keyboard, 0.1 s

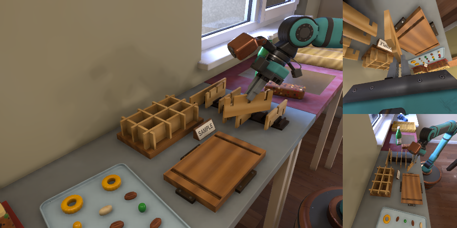R 232 354 714, -55 82 -15, 26 0 -97, 8. Camera 1488, -2 50 87, 100 4 0

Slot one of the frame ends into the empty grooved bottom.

> a15 r1 s16 e4 x7
